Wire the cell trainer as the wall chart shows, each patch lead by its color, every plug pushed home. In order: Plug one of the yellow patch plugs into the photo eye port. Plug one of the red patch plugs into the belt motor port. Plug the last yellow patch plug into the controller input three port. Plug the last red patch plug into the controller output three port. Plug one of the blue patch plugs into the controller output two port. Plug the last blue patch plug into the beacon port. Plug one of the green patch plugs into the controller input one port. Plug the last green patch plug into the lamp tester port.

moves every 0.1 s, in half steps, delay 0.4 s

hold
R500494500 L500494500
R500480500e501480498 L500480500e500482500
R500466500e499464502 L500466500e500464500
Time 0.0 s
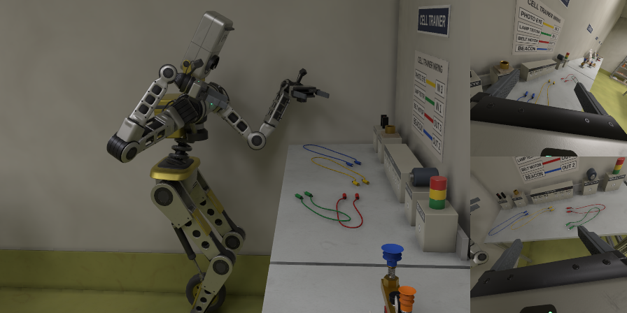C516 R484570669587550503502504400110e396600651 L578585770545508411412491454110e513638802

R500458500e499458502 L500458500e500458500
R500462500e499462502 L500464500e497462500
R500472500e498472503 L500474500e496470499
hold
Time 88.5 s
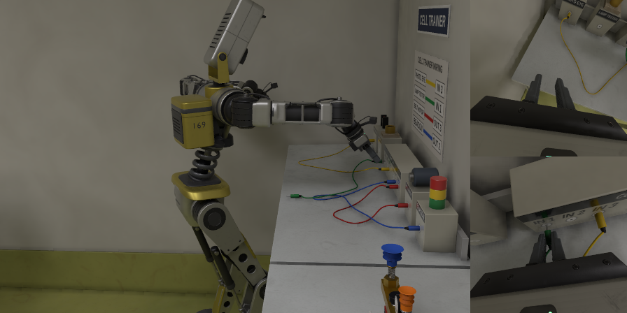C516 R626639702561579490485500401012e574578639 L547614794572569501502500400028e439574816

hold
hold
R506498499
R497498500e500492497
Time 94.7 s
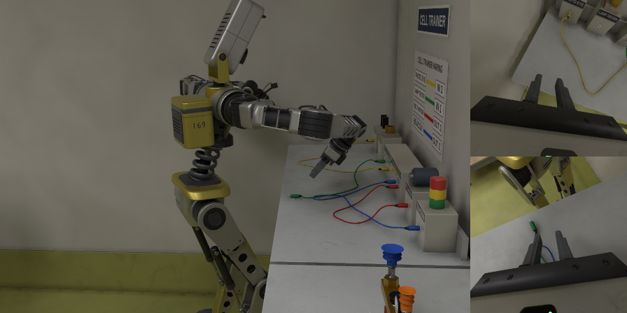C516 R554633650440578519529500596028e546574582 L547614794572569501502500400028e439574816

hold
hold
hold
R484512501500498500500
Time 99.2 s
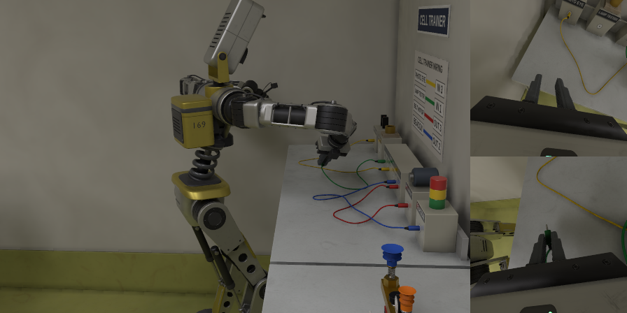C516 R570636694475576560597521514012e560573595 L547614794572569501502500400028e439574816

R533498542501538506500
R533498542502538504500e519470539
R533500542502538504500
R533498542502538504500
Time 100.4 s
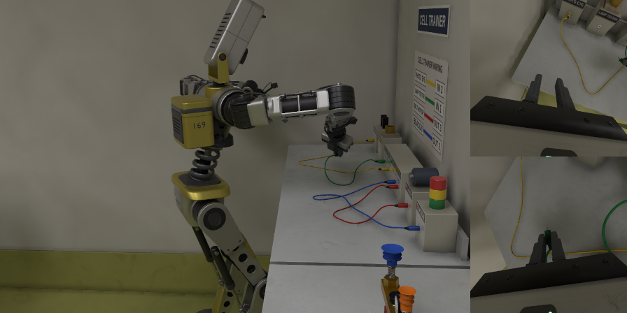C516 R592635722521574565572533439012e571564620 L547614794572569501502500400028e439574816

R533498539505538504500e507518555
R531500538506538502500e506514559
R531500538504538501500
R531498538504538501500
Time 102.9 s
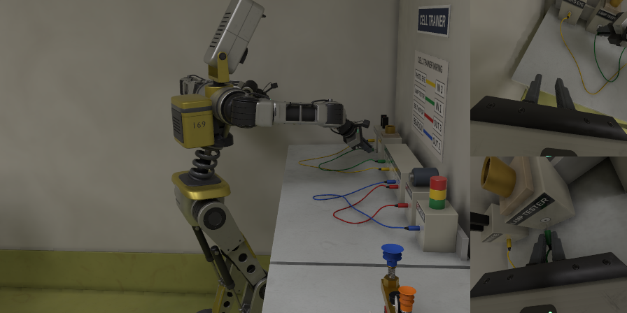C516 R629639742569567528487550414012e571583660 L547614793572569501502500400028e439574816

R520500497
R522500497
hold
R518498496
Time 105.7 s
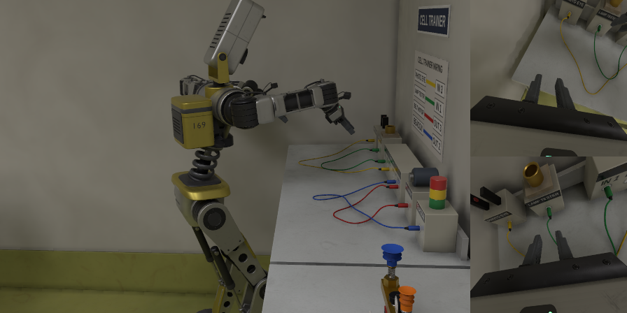C516 R608618744564577502485515402028e567566671 L547614794572569501502500400028e439574816

hold
hold
hold
hold
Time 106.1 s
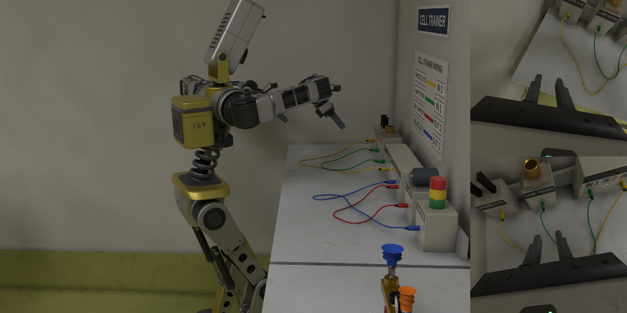C516 R600614744561578491485500401028e564563677 L547614794572569501502500400028e439574816

hold
hold
hold
hold
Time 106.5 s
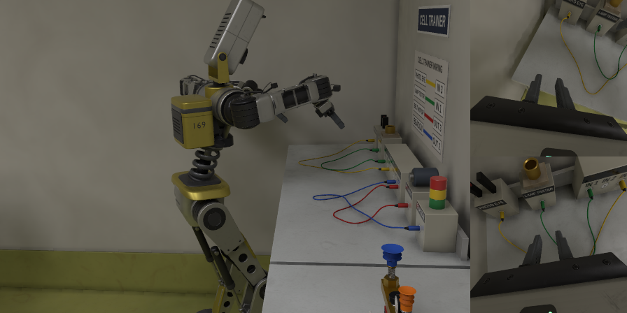C516 R600614744561578491485500401028e564563677 L547614794572569501502500400028e439574816

hold
hold
hold
hold
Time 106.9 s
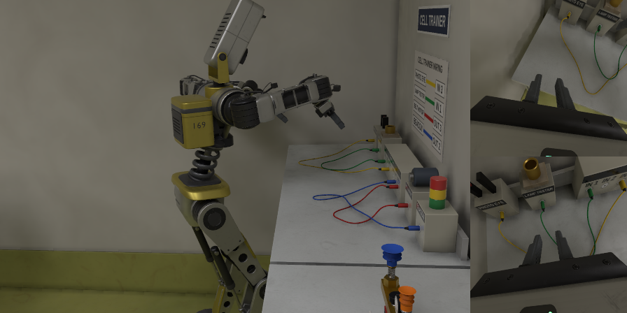C516 R600614744561578491485500401028e564563677 L547614794572569501502500400028e439574816

done
